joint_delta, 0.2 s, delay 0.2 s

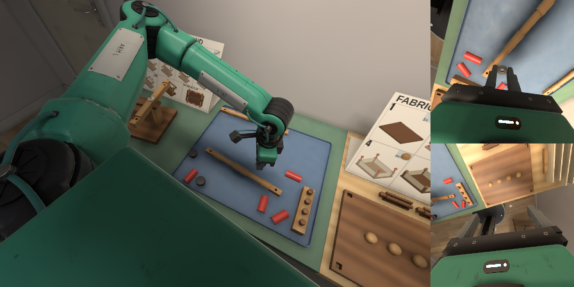R joints 116 65 -93 119 -70 102 -125, 462 -320 388, 0 0 -100, 0 -100 0, 110. L joints 94 36 -112 120 -98 71 25, 464 126 113, 1 0 -100, 86 51 0, 22. Torso joints 670. Base. Head 37 53. Camera 115 43 652, 48 36 -80, 60 -80 0

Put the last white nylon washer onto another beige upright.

R500500500500500501500500 L554661480562522521314478 T499 B500500500 E499500
